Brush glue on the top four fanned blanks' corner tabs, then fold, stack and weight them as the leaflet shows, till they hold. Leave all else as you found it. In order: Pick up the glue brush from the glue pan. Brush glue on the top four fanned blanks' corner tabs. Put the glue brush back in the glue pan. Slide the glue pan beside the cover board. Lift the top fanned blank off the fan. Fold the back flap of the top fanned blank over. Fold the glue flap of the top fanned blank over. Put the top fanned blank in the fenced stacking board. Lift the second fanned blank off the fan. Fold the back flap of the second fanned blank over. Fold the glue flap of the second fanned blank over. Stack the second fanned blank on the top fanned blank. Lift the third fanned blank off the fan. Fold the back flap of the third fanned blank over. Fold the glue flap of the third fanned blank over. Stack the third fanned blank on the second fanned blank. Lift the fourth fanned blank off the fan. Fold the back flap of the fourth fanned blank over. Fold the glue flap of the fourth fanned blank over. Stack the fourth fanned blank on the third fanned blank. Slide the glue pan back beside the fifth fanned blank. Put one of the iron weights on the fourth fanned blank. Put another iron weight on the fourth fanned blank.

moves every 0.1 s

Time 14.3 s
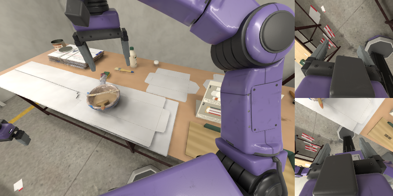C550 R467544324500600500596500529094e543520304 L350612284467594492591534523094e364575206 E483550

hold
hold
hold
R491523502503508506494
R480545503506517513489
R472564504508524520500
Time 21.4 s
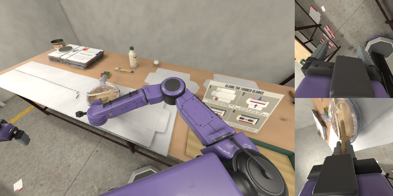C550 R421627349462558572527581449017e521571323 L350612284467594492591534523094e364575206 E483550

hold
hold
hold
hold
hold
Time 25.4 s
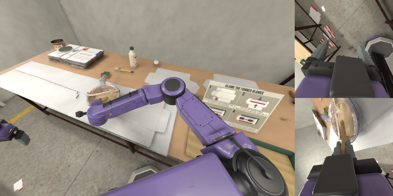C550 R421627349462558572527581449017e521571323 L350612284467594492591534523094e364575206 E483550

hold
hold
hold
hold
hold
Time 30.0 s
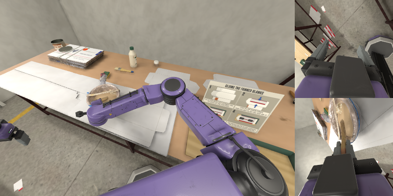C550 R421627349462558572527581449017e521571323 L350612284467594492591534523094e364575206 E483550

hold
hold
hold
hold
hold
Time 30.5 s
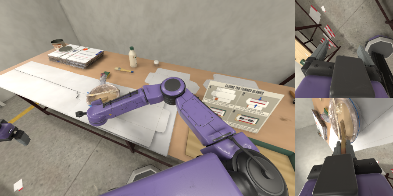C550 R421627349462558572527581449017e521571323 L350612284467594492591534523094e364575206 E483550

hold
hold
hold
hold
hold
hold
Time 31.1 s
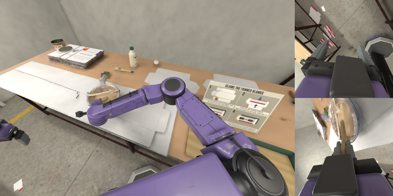C550 R421627349462558572527581449017e521571323 L350612284467594492591534523094e364575206 E483550

hold
hold
hold
hold
hold
hold
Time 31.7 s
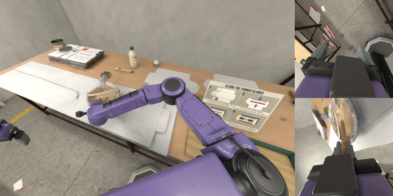C550 R421627349462558572527581449017e521571323 L350612284467594492591534523094e364575206 E483550

hold
hold
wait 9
R507485498500498500500
R514471496498496499500
R521461492497494498500
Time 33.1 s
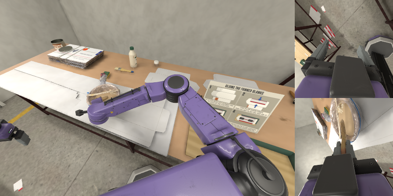C550 R423622348460559570529581448017e524569324 L350612284467594492591534523094e365575206 E483550

R524463487497491498500
R527474477497487497500e539487511
R529484468497482497500e544493511
R532493460497479497500
R533498457498477497500
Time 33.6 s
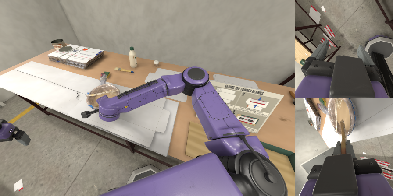C550 R434614337449564557543577452017e540564328 L350612284467594492591534523094e364575206 E483550

R531506461498477497500
R526514469498476497500
R518528483498476497500
R510539496498477497500
R502545506498479498500
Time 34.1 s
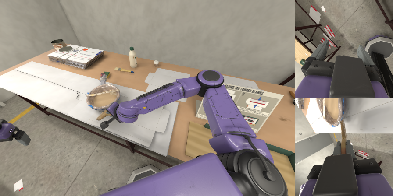C550 R443623328436568535560573468017e557568330 L350612284467594492591534523094e364575206 E483550

R494544511499483498500e507527501
R485538513499489499500
R478531512
R480519508500498500500
hold
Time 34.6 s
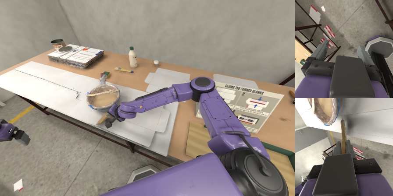C550 R436636332433570526565572475017e554576330 L350612284467594492591534523094e365575206 E483550

hold
hold
hold
hold
hold
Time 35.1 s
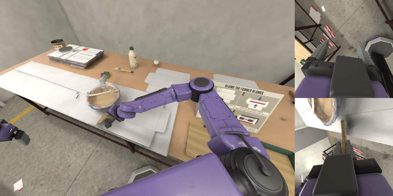C550 R436636332433570526565572475017e553577330 L350612284467594492591534523094e364575206 E483550

R498501500500499501500
R497502501
R498504501499499501500
R499506500
R500507500
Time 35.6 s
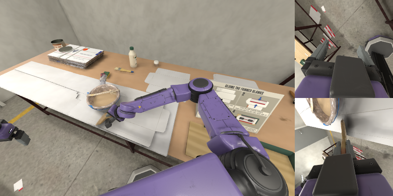C550 R435638332432570524565572475017e553578330 L350612284467594492591534523094e364575206 E483550

R500507500
R500507500
R501507500
R501507499
R501507500
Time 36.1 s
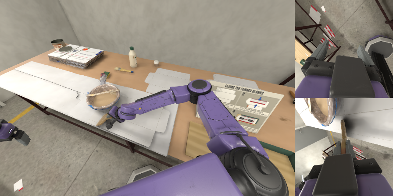C550 R435641333432569524564572475017e553580330 L350612284467594492591534523094e364575206 E483550

R501507500
R500499500500500500500 B500500500
hold
hold
hold
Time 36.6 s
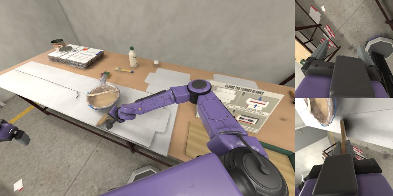C550 R435641332432569524565572475017e553580330 L350612284467594492591534523094e364575206 E483550

hold
hold
R498501501500500500500
R495503502
R490504504
R487502505
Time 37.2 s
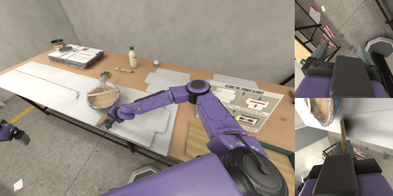C550 R434642333432569524565572475017e551580330 L350612284467594492591534523094e364575206 E483550

R487502505
R490502504
R496501501
R503500499
R512499495
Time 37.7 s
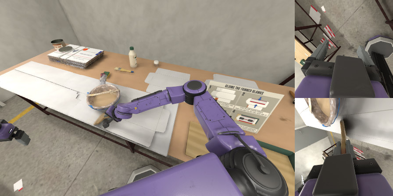C550 R430642334432569525564572475017e548581330 L350612284467594492591534523094e364575206 E483550

R519499493
R524498491
R526498490
R526497490
R524498490
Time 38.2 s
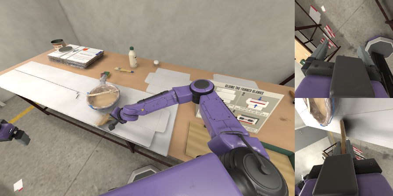C550 R438642331432569524564572475017e556580330 L350612284467594492591534523094e364575206 E483550

R519498492
R513499495
R505499498
R497500501
R489501504
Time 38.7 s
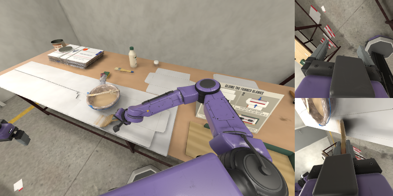C550 R444641329432569524565572475017e560579330 L350612284467594492591534523094e364575206 E483550

R482502507e484504501
R477502509e480504501
R474502510e475506500
R474502510
R476502509
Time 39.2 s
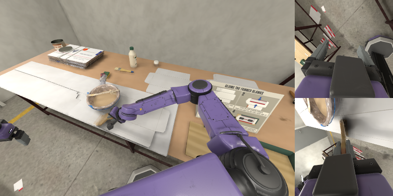C550 R435642333432569524565572475017e552580330 L350612284467594492591534523094e364575206 E483550

R481501507
R487501504
R495500502
R503500499
R512499496
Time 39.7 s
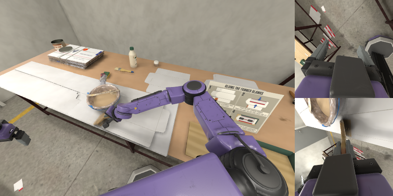C550 R430643334432569524565572475017e548581330 L350612284467594492591534523094e364575206 E483550

R519498493
R524497491
R527498489
R526498490
R525499491
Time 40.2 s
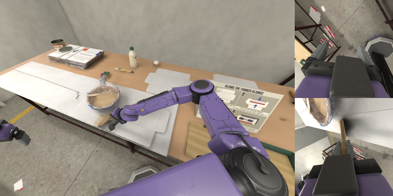C550 R439642331432569524565572475017e556580330 L350612284467594492591534523094e364575206 E483550

R519498493
R514497494
R509489497
R508478499
R514466499501501500500e518481498
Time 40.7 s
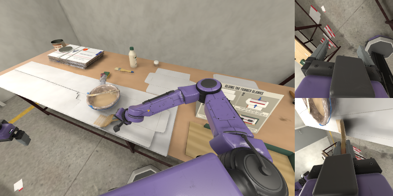C550 R445639329432570524565572475017e562577330 L350612284467594492591534523094e364575206 E483550

R522461499e525478496 Le500499500
R520470498e521484495
R513483499e513491497 Le500503500
hold
hold
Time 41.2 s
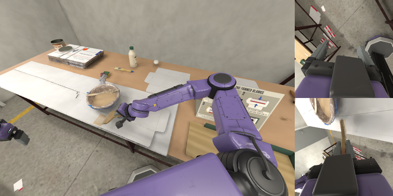C550 R451627328433570525565572475017e569570329 L350611284467594492591534523094e364575206 E483550

hold
hold
R497486497502507502500
R494472495502515503500
R490461493503521505500
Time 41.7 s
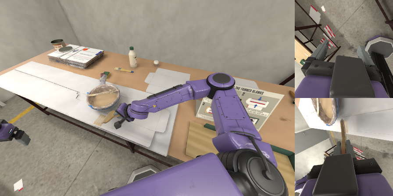C550 R451625328434569531563573472017e567570329 L350612284467594492591534523094e364575206 E483550

R487462494503523505500
R481469504504523506500
R475479516504523505500
R466491532505522506500
R460501542505522506500e446504497
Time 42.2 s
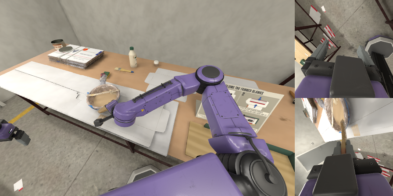C550 R442613331444563554546578457017e551562329 L350612284467594492591534523094e364575206 E483550

R456508548506521506500e443512494
R456512547506520505500e444515491
R461519540505516504500e449518489
R468527530504511503500e458523489
R474535520e470528491
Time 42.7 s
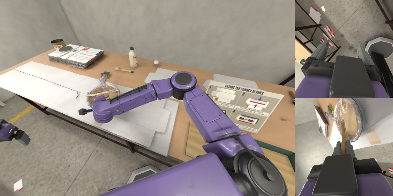C550 R426619349458555572528583453017e529568326 L350612284467594492591534523094e365575206 E483550

R478541513
R480544510
R482544509
R486540509
R491534509
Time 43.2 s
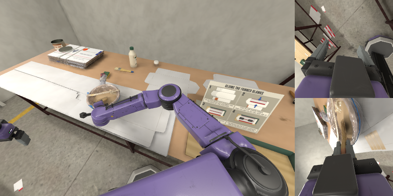C550 R417636354458554573527584453017e519580322 L350612284467594492591534523094e364575206 E483550

R496530509
R498527508
R499519505
R500511502500500499533
R501504501
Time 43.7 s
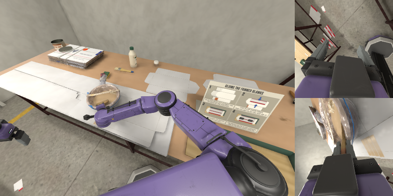C550 R415646357458554573527584453032e517587319 L350612284467594492591534523094e364575206 E483550

R501501500
hold
R501498498
R506492489
R513484479
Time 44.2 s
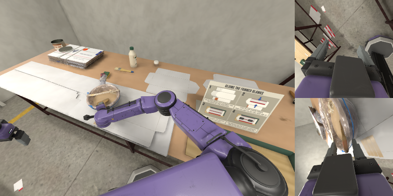C550 R416646356459554573527584453050e517586319 L350612284467594492591534523094e364575206 E483550

R518477470e516481511
R521475467
R526476468
R533477471500500500500
R543480475
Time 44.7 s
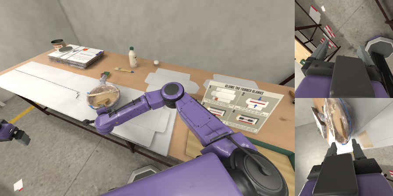C550 R425636344458554573527584453050e524577324 L350612284467594492591534523094e364575206 E483550

R548482479
R538488487
R522493493
hold
hold
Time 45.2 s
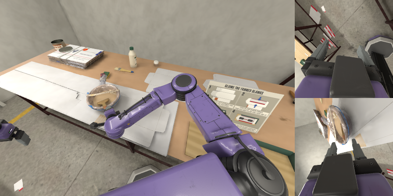C550 R438631338458554573527584453050e533570327 L350612284467594492591534523094e364575206 E483550

hold
hold
B500500497
B500500488
B500500474
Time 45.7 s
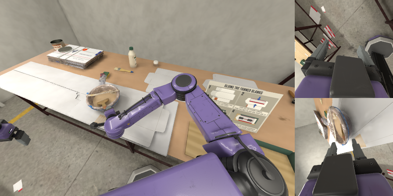C550 R438631338458554573527584453050e533570328 L350612284467594492591534523094e364575206 E483550

R501500501 L501500501 B500500459
B500500446
R503500502 L502499503 B500500435
B500500427
B500500422
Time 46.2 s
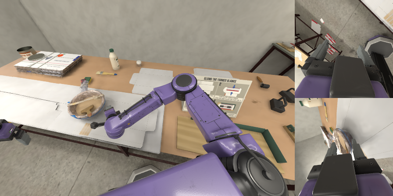C550 R438632338458554573527584453050e533570327 L350612284467594492591534523094e364575206 E483550

B500500419
L501500500 B500500419
B500500421
B500500427
B500500434
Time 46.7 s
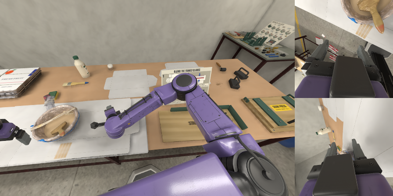C550 R438632338458554573527584453050e533570327 L351612284467594492591534523094e364575206 E483550

B500500444
B501500456
R499500499 L499500498 B501500471
B500500485
R498500499 L498500497
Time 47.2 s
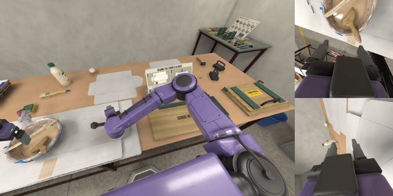C550 R438632338458554573527584453050e533570327 L350612284467594492591534523094e364575206 E483550

hold
hold
R500500500
hold
hold
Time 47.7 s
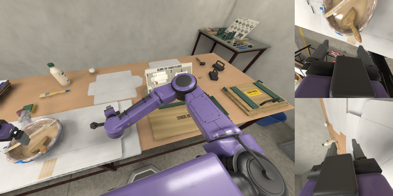C550 R438632338458554573527584453050e533570327 L350612284467594492591534523094e364576206 E483550

hold
L504513516500499500492
L508526533500498500483
L512537548
L513541553500498500492
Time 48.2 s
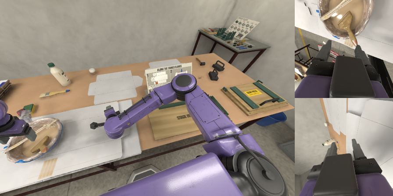C550 R438631338458554573527584453050e533570328 L352618292467594491591534524077e363569214 E483550

L513541553501498500500
L513541552501497500491
L513541552e510490563
L513539550501498500500
L510528537
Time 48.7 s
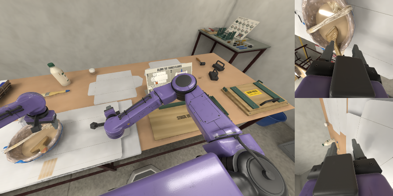C550 R438632338458554573527584453050e533570328 L357635313467594489590535527060e366560240 E483550

L506515520502499500500
hold
L501500500
hold
hold
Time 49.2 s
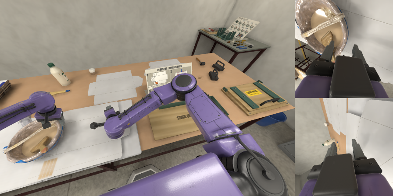C550 R438632338458554573527584453050e533570328 L358639318468594490589534529060e368561245 E483550

hold
hold
L500500501
hold
hold
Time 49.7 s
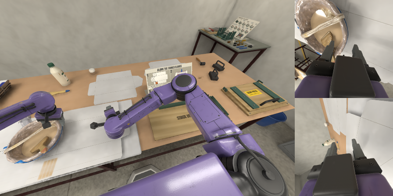C550 R438632338458554573527584453050e533570327 L358639318468594490590534529060e368561245 E483550

hold
L495517498
L490534496500501500500
L487544494
L486543495
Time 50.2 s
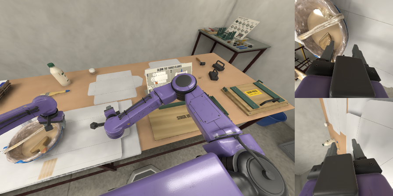C550 R438632338458554573527584453050e533570327 L356646318467594490590534528060e367563246 E483550

L487538496e499518504
L489535496
L493524497
hold
hold
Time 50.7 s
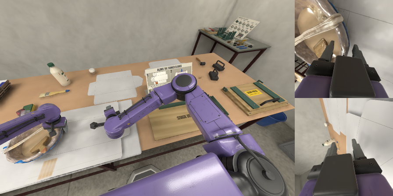C550 R438631338458554573527584453050e533570327 L352660316468594490590534528060e368568248 E483550

hold
hold
L500499500500500500460
L500500500500500500460
L500500500500500500460
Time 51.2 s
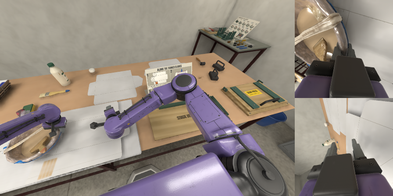C550 R438631338458554573527584453050e533570327 L352660316467594490590534528022e367568248 E483550

L499500500500500500479
hold
hold
hold
hold
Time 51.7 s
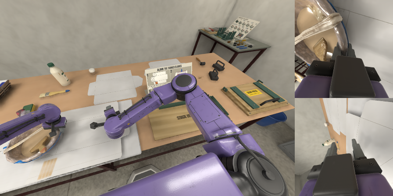C550 R438631338458554573527584453050e533570327 L352660316467594490590534528021e367568248 E483550

hold
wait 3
R508502500508506502511 L496494499
R517504499516511505522 L490489497
R524505497523516507500 L478489493
R526503496526517509511 L466493488
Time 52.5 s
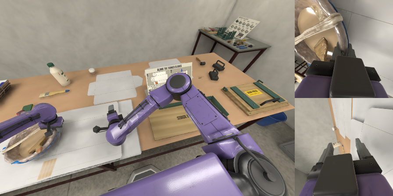C550 R443633338465539585518592465083e527568325 L348658315469595490590532528022e367568245 E483550

R527503496526516509500 L459498485
R528502497526515509511 L456499485
R530501500524511509500 L457496486
R532499503522506510500e471498480 L458496486e497506491
R533496508519498510500e487499490 L459496486e497506493
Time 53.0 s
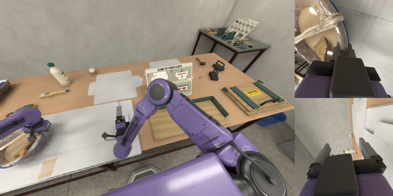C550 R455634338477503597502600497094e510565315 L331658309469595491590532528022e366569241 E483550

R535494512517492509500e499498499 L459497486e498508496
R536493516515485508500e512495508 L458498486
R536491520514480507500e521494514 L458499486
R537489522513475507500e532494520 L457499486
R537489523512473507500e538494522 L460500486
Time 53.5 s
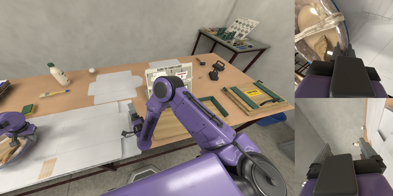C550 R470630345455480587488598516094e515563318 L313659304469595490590533528022e365573240 E483550

R536491522510472505500e539495520 L469504490
R532493523509472503500e538497517 L480511493500500502538
R525498523507473500500e527496511
R518503525505474497500 L497507498
R509509526502476492500
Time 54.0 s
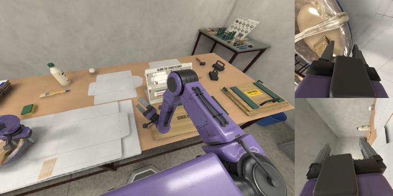C550 R480629355426471560478596520094e528562325 L306662301467594490590534528060e365576242 E483550

R502514528500477488500 L501499500
R495519529498479484500 L506485502
R490523530497481481500 L511471504500501500500
R488525531496482479500 L515463505499504499500
R487526531495482478500 L517465504498508498506
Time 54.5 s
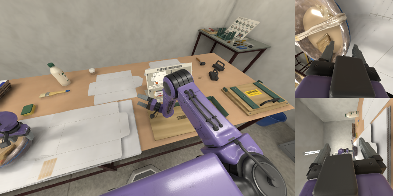C550 R478638368407492535497599513094e524562323 L309653303467594491590534526062e365572239 E483550

R488526531495482478500e492510498 L517477504497518496500
R487527530495482477500 L517490504496527494505
R488527530495482477500 L517501504496534493500
R488527530495482477500 L518504505496537492505
R489527531495482478500 L518505504495538492500
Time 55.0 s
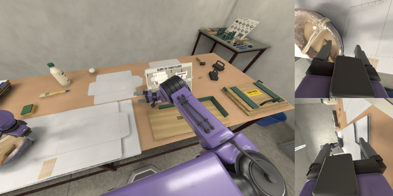C550 R473649380403525508525596509094e521569323 L317650304473596498595526485076e364570233 E483550

R491525529496483479500 L518505504495538491504
R494518520497488485500 L519506503495538492500e499505492
R497510510 L519506503495538492505e499507494
L519505502496538492500
L518505501496538491509
